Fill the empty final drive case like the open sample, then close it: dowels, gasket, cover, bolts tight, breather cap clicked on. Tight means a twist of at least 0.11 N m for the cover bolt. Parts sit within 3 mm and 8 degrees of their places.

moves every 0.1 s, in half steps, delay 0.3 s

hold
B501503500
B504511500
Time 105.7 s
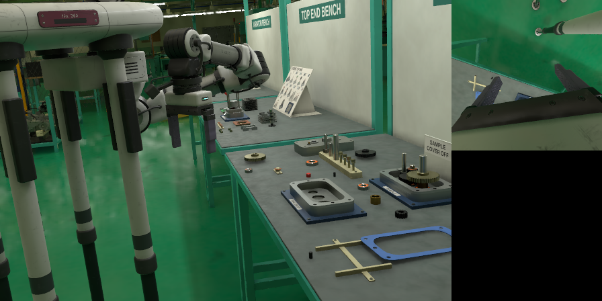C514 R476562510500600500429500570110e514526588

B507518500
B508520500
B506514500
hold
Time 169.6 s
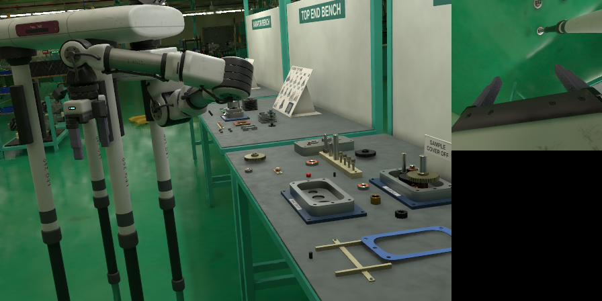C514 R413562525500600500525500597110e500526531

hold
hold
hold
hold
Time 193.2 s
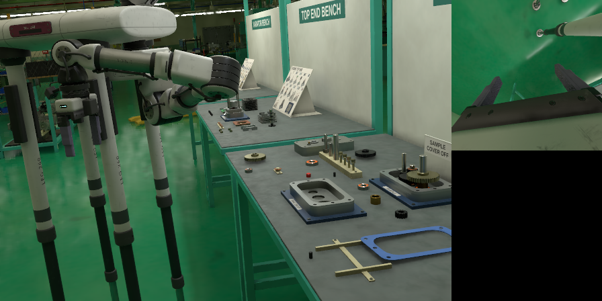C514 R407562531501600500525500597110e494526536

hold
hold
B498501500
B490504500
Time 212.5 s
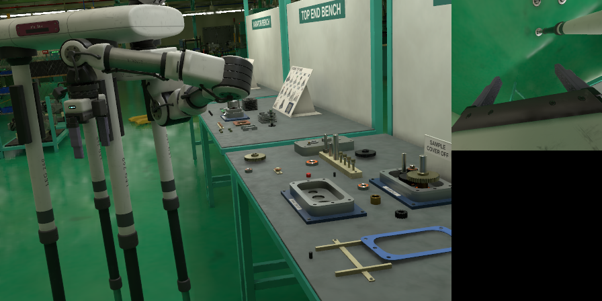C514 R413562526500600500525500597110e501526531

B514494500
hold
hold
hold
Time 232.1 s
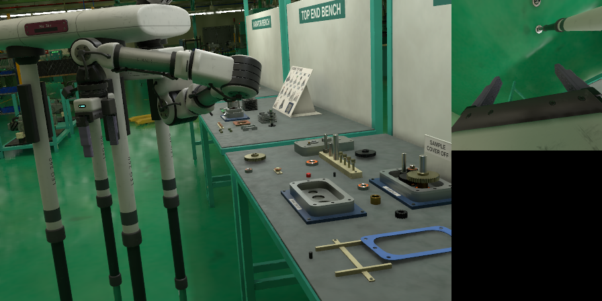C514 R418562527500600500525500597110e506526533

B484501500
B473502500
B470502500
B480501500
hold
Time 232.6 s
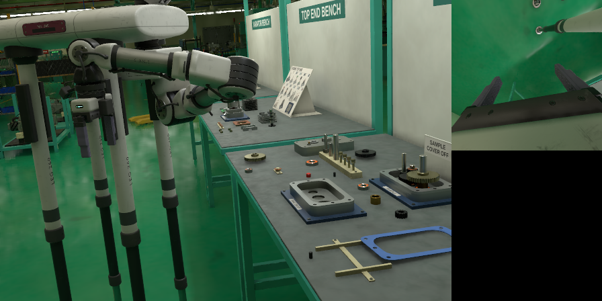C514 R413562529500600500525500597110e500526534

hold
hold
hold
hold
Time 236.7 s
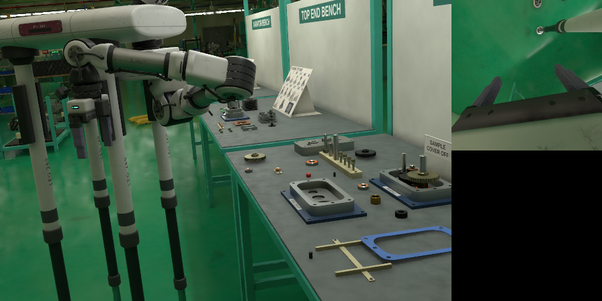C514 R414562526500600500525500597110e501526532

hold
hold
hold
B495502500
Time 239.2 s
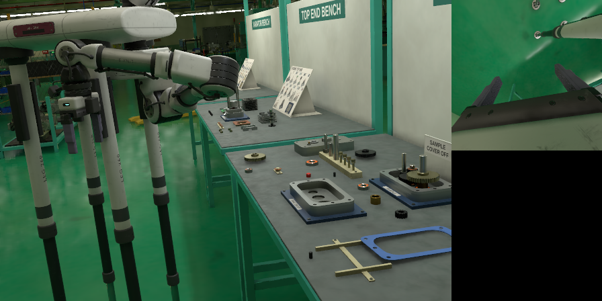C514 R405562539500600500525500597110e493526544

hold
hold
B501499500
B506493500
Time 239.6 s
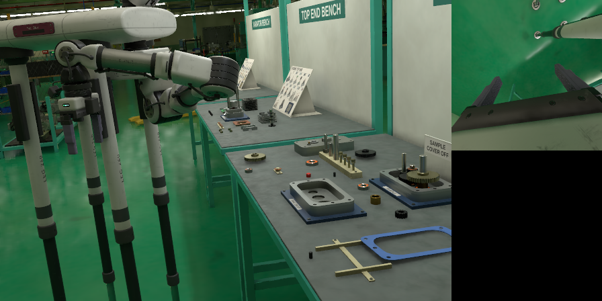C514 R405562538500600500525500597110e493526544

B511486500
B514483500
B511487500
hold
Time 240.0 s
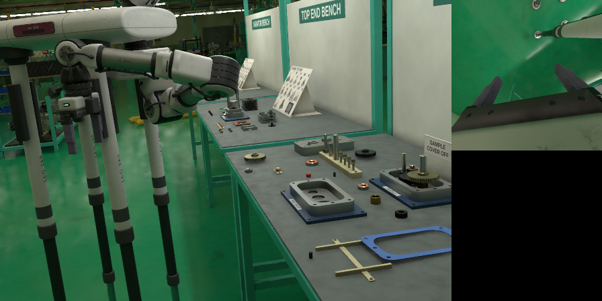C514 R406562537500600500525500597110e493526543

hold
hold
hold
hold
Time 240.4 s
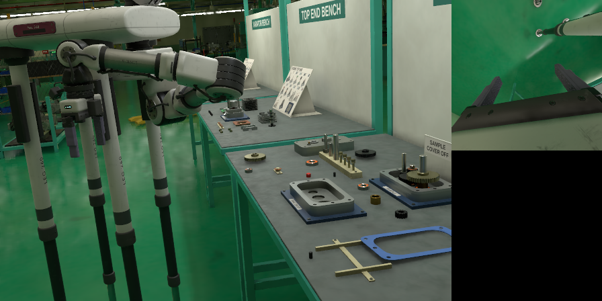C514 R409562531500600500525500597110e496526536

hold
hold
B497501500
B488505500
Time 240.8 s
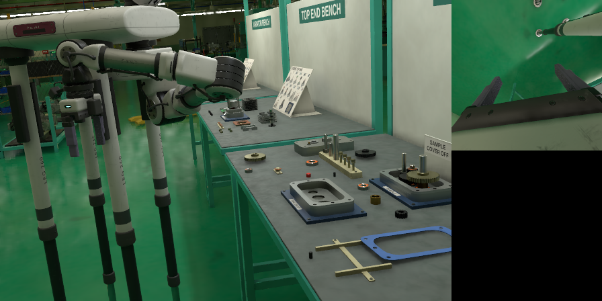C514 R409562531500600500525500597110e496526537

B479509500
B478509500
B486506500
hold
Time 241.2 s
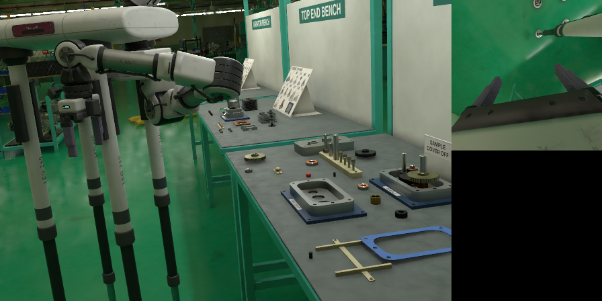C514 R406562533500600500525500597110e494526538

hold
hold
hold
hold
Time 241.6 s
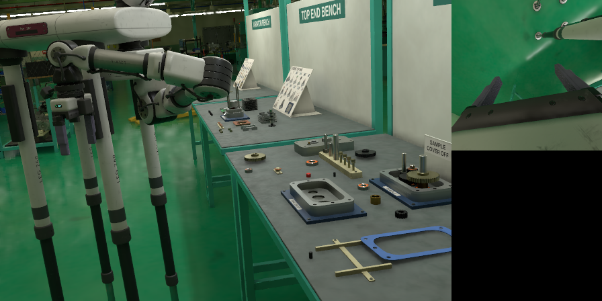C514 R402562536500600500525500597110e489526542

hold
B502499500
B511495500
B522491500
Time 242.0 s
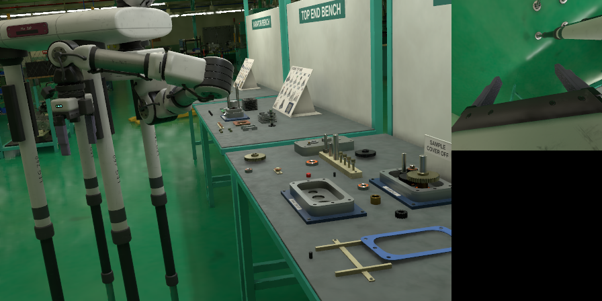C514 R402562536500600500525500597110e489526542

B525490500
B517494500
hold
hold
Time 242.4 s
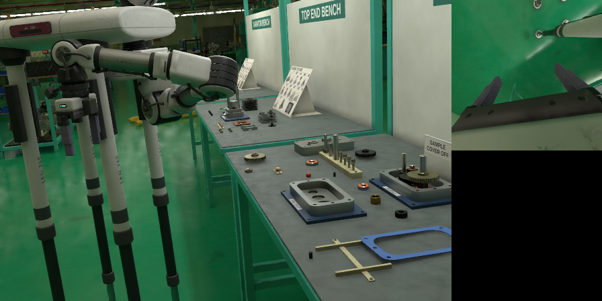C514 R409562531500600500525500597110e495526537

hold
hold
hold
hold
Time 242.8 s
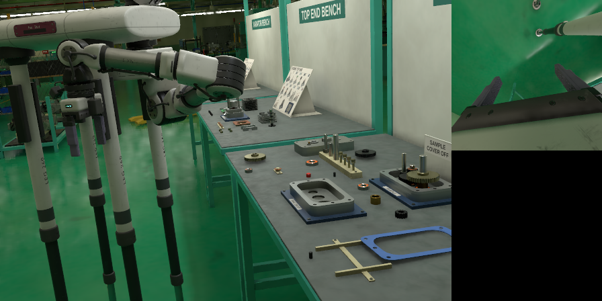C514 R409562531500600500525500597110e497526536

B502500500
B510498500
B522496500
B529496500
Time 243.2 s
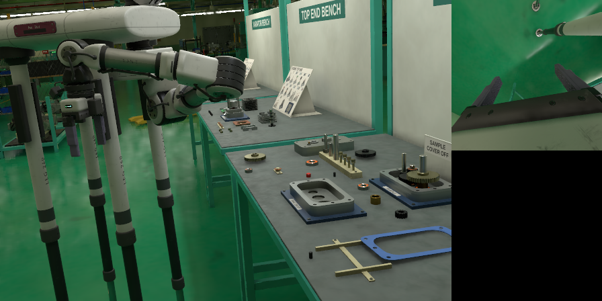C514 R409562531500600500525500597110e497526536

B526497500
hold
hold
hold
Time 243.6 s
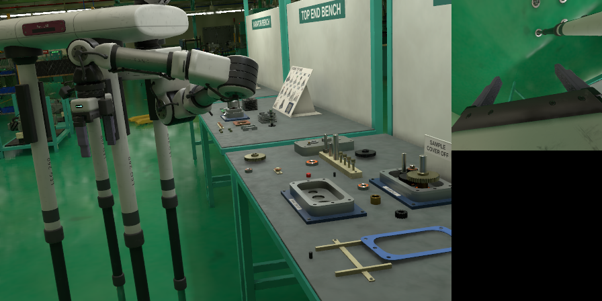C514 R420562527500600500525500597110e506526532

hold
hold
hold
hold
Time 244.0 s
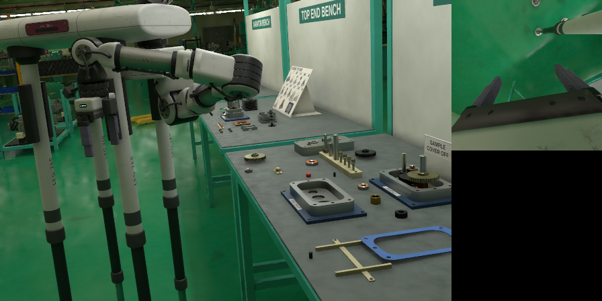C514 R419562527500600500525500597110e507526532

hold
hold
B495502500
B485506500
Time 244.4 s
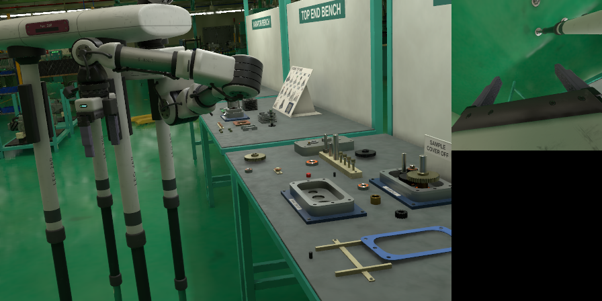C514 R419562527500600500525500597110e507526532

B477509500
B477509500
B487505500
hold
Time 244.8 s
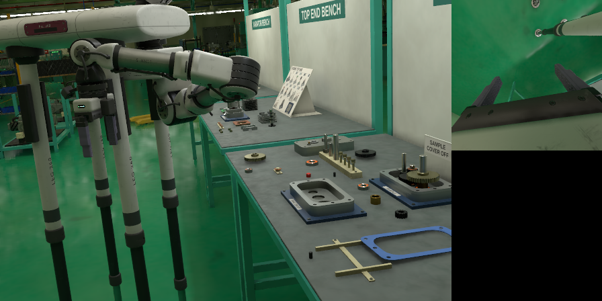C514 R416562529500600500525500597110e504526534

hold
hold
hold
hold
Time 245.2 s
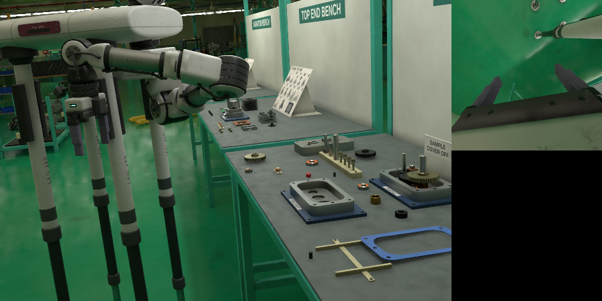C514 R412562532500600500525500597110e499526538

hold
B501500500
B508497500
B518493500
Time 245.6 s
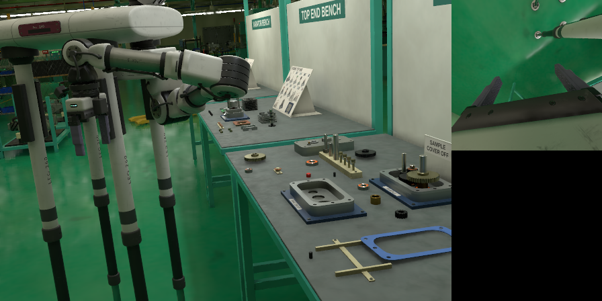C514 R412562532500600500525500597110e499526538

B524490500
B520492500
hold
hold
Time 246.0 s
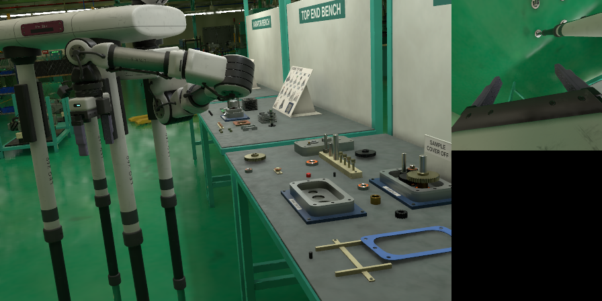C514 R416562529500600500525500597110e502526536

hold
hold
hold
hold
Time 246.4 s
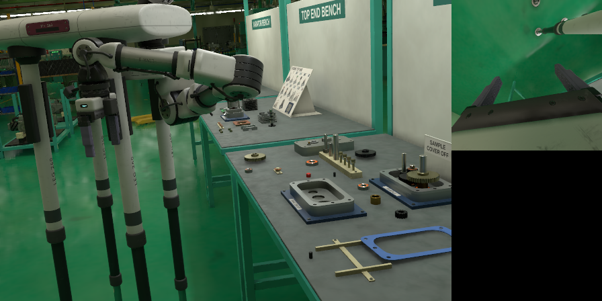C514 R419562527500600500525500597110e507526532

hold
hold
hold
B494503500
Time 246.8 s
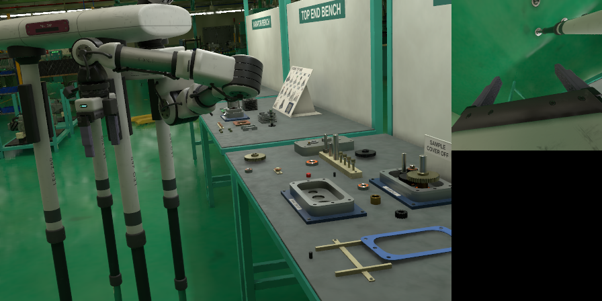C514 R419562527500600500525500597110e507526532

B484508500
B477511500
B481510500
hold
hold
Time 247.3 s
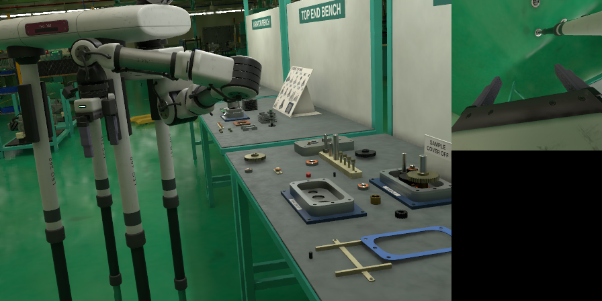C514 R416562530500600500525500597110e502526536

hold
hold
hold
hold
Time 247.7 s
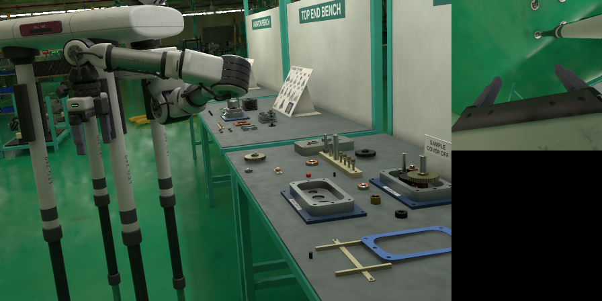C514 R413562533500600500525500597110e500526538

hold
hold
hold
B506497500
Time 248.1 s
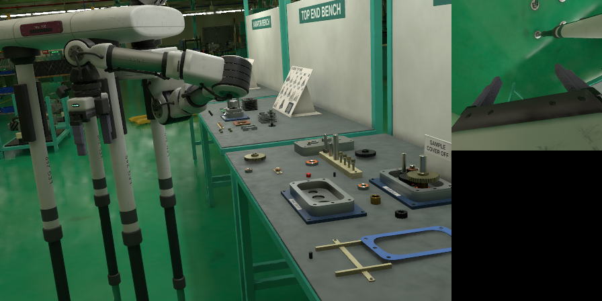C514 R413562532500600500525500597110e500526538

B515492500
B521489500
B517491500
hold
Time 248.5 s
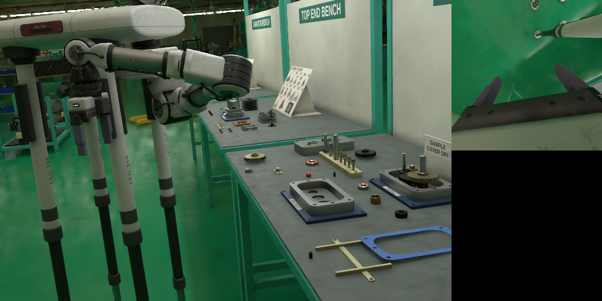C514 R415562531501600500525500597110e502526536

hold
hold
hold
hold
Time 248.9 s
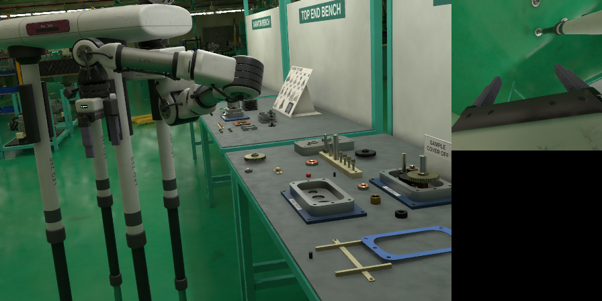C514 R419562527500600500525500597110e506526532

hold
hold
B497500500
B486501500
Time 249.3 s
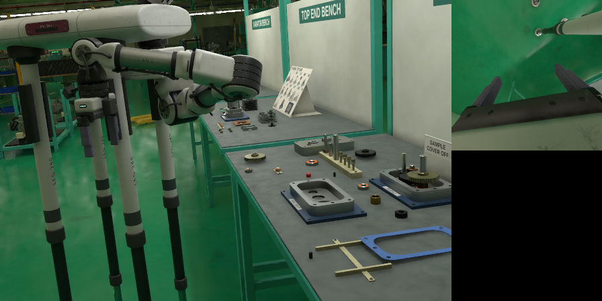C514 R419562527500600500525500597110e506526533

B473501500
B469501500
B478501500
hold
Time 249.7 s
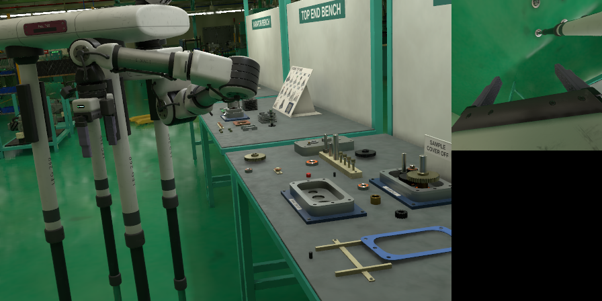C514 R416562528500600500525500597110e504526533

hold
hold
hold
hold
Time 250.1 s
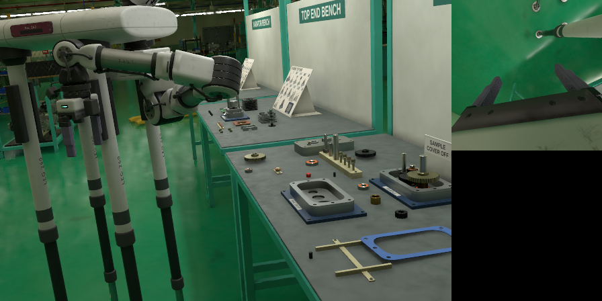C514 R408562531500600500525500597110e495526536

hold
hold
B494504500
B485509500
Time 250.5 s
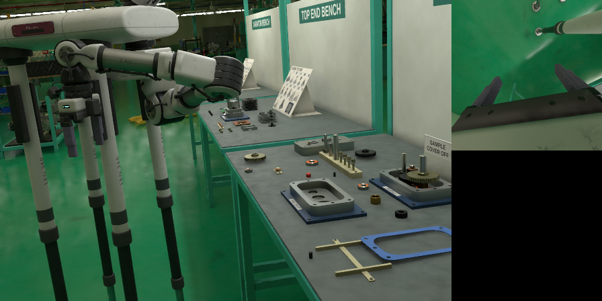C514 R408562531500600500525500597110e495526536

B479512500
B484509500
hold
hold
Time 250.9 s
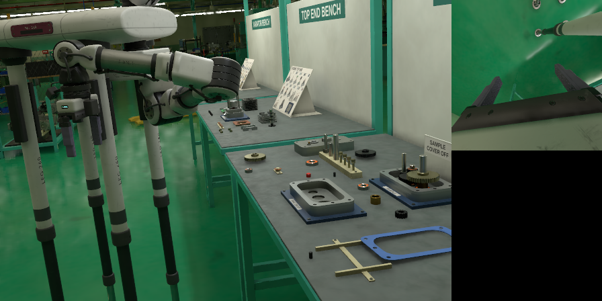C514 R405562534500600500525500597110e493526538

hold
hold
hold
hold
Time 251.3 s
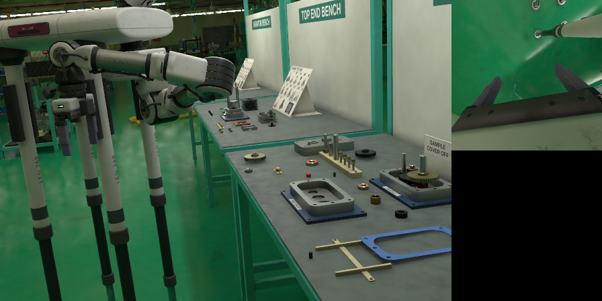C514 R403562536500600500525500597110e490526542

hold
hold
B501500500
B509499500
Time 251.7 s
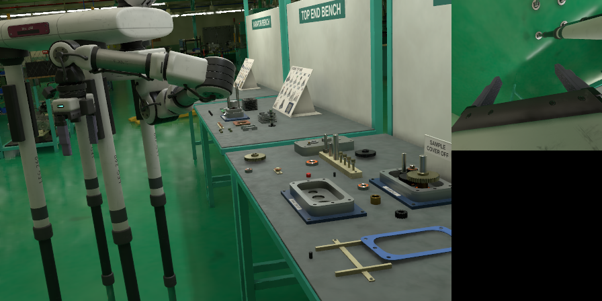C514 R403562536500600500525500597110e490526542

B521497500
B529496500
B525497500
B512499500
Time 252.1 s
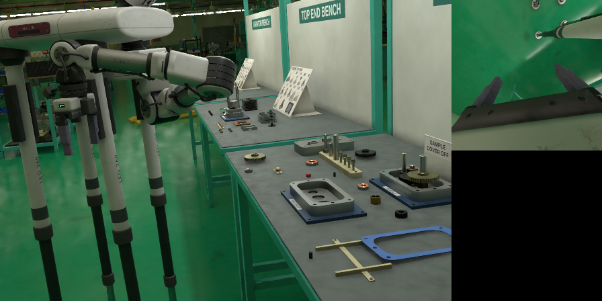C514 R404562535501600500525500597110e491526541

hold
hold
hold
hold
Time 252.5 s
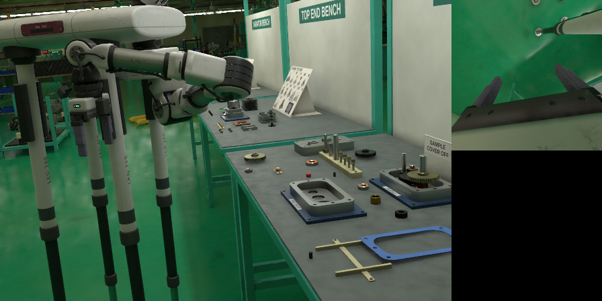C514 R413562532500600500525500597110e500526538

hold
hold
hold
hold
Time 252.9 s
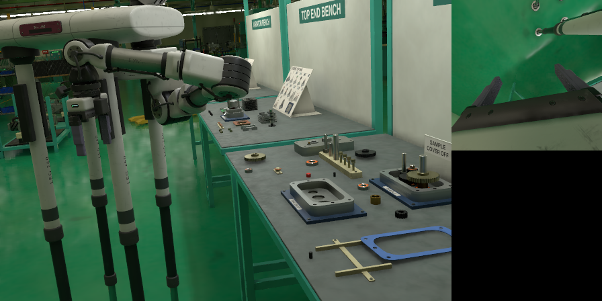C514 R413562532500600500525500597110e500526538

B504497500
B512492500
B518488500
B517489500
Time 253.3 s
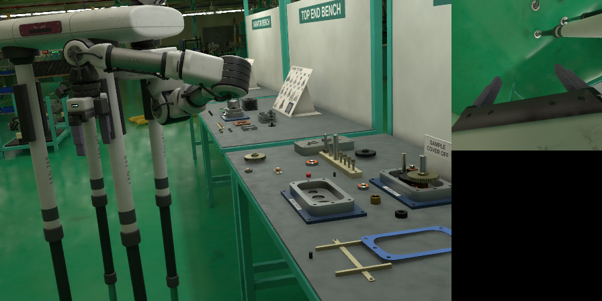C514 R413562532500600500525500597110e500526538

hold
hold
hold
hold
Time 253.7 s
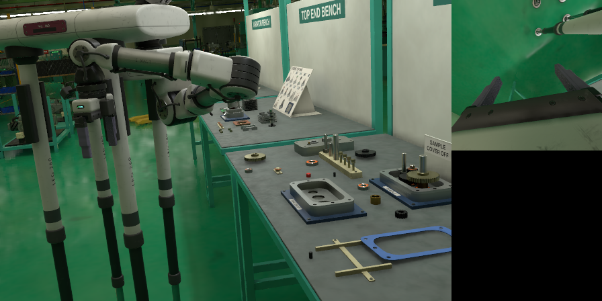C514 R418562526500600500525500597110e505526532

hold
hold
hold
B498500500
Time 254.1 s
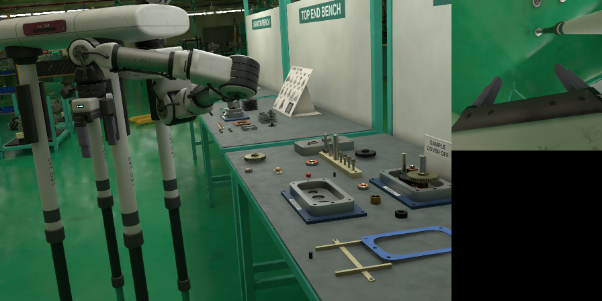C514 R418562526500600500525500597110e505526532

B489502500
B477504500
B471505500
B477504500
